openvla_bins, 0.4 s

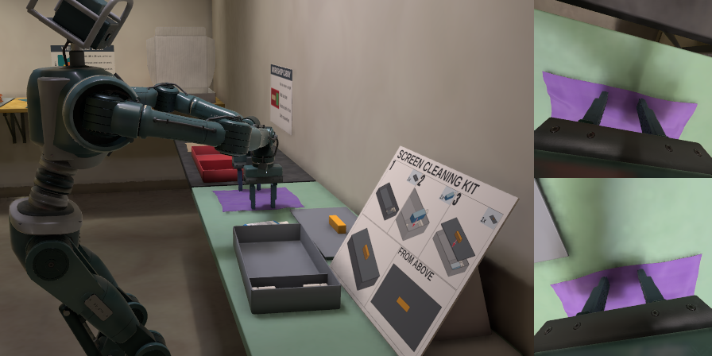R -12 82 1882, 0 97 24, -98 5 -21, 50. L -58 33 2085, 0 97 24, 98 -5 20, 50. Base. Camera 532, 0 -97 -23

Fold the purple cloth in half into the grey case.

128 129 128 128 128 128 89 128 129 128 127 127 128 84 128 128 128
